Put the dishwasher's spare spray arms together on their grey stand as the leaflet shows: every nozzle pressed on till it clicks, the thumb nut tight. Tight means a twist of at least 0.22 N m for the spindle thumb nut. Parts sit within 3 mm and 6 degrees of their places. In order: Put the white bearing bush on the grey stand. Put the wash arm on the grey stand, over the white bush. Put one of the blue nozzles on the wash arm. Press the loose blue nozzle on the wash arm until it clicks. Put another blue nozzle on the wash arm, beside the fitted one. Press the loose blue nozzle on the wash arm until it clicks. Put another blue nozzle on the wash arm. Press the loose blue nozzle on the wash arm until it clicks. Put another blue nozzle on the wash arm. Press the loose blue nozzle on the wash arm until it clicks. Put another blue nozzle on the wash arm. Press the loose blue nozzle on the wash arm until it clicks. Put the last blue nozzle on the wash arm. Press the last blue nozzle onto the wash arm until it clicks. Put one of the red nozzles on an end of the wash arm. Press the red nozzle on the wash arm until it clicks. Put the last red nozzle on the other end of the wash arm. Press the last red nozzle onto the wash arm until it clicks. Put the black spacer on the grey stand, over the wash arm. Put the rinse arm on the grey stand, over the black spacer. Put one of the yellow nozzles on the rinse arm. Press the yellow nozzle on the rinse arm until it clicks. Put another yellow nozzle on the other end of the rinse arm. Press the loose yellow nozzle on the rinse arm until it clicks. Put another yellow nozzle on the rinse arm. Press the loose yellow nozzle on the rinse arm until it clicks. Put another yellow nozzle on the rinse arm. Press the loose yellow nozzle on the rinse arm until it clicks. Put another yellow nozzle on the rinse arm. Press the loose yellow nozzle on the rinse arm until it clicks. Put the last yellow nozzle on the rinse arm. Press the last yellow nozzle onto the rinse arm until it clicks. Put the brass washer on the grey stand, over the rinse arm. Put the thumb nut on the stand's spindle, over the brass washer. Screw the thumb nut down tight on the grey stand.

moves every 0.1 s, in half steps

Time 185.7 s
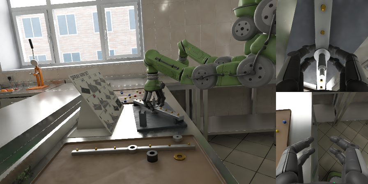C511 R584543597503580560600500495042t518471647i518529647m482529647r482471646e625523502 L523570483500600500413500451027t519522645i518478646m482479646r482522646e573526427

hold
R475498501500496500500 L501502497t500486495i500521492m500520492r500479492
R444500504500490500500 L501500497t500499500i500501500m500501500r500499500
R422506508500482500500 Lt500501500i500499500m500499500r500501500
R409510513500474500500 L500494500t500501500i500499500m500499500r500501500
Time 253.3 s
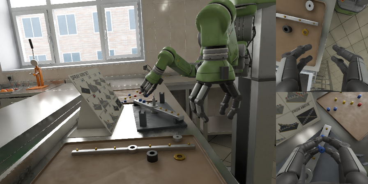C511 R513555506451579536559500581000t518495646i518508646m482515647r482483646e594531537 L555544371500600500599500516055t519536646i518465646m482464646r482535646e596509430

R531510426
R526508440498500500500
R518506461
R509502485
hold
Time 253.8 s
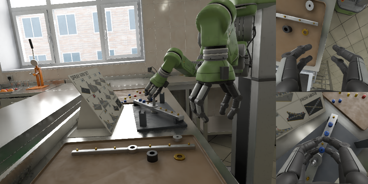C511 R517557494451579536559500580000t518495646i518508646m482515647r482483646e594529530 L555544371500600500599500516055t519536646i518465646m482464646r482535646e596509430

hold
hold
hold
hold
R502498504
hold
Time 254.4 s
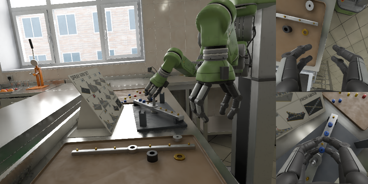C511 R517557495451580536559500581000t518495646i518508646m482515647r482483646e594529530 L556544371500600500599500516055t519536646i518465646m482464646r482535646e596509430

hold
hold
R491500511
R479504519
R479508519
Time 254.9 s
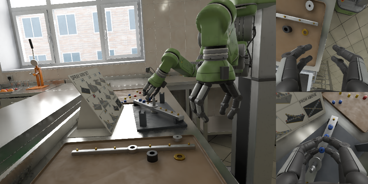C511 R514558497451580536559500580000t518495646i518508646m482515647r482483646e593529531 L556544371500600500599500516055t519536646i518465646m482464646r482535646e596509430

R487512515
R495510508
R502508504
R504508502
R502508502
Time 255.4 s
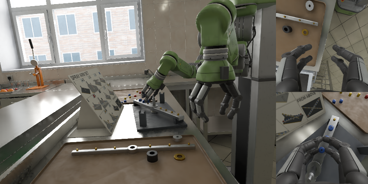C511 R513561498451580536559500581000t518495646i518508646m482514647r482483646e593531532 L556544371500600500599500516055t519536646i518465646m482464646r482535646e596509430

Rt500503499
R502500502
hold
hold
Ri500496498m500498499r500501499
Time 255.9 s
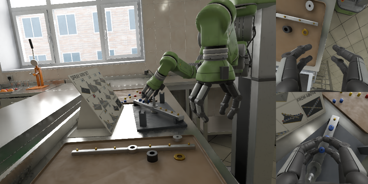C511 R513561498451580536559500581000t518496646i518509646m482515647r482483646e593531532 L556544371500600500599500516055t519536646i518465646m482464646r482535646e596509430

Rm500503499r500497499
hold
Rm500503499r500497499
Rt500504499i500495499m500504500r500495501
Rm500505501r500495501
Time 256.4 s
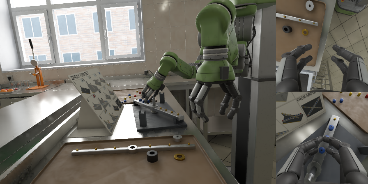C511 R513561498451580536559500581000t518496646i518509646m482519646r482479646e593531532 L555544371500600500599500516055t519536646i518465646m482464646r482535646e596509430

Rm500505501
Ri500495498
hold
hold
R502478502
R502462502
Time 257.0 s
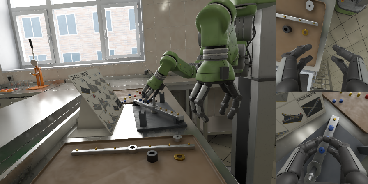C511 R513560498451580536559500580000t518496647i518509647m482523646r482476646e593530532 L555544371500600500599500516055t519536646i518465646m482464646r482535646e596509430

R502470502
hold
hold
hold
R502500502t500499500i500495500m500496500r500504500
R502502500t500499500
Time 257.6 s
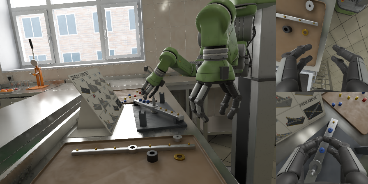C511 R513556498451580536559500581000t518495647i518508647m482521646r482477646e592529531 L555544371500600500599500516055t519536646i518465646m482464646r482535646e596509430

Rt500500499m500495500
R502500502t500502499m500495500r500504500
R502500502i500497499m500496500r500504500
Rm500495500
R502500502m500495500r500504500
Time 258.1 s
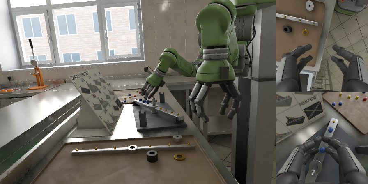C511 R513557498451580536559500581000t518494647i518507648m482515646r482483646e592529531 L555544371500600500599500516055t519536646i518465646m482464646r482535646e596509430

R502500502r500504500
R502500502m500495500r500504500
R502500502m500495500r500504500
R502500502m500495500r500504500
R502502502m500495500r500504500
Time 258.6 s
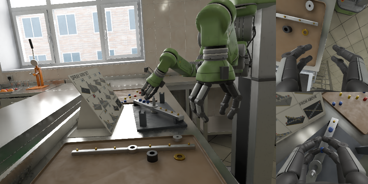C511 R513557498451580536559500581000t518494647i518507648m482508647r482488646e592529531 L555544371500600500599500516055t519536646i518465646m482464646r482535646e596509430

R502506502m500495500r500504500
R502512502m500501500r500504500
R502518502m500502500r500504500
R502522502r500505500
R502524504t500502499i500496498m500501501r500502499
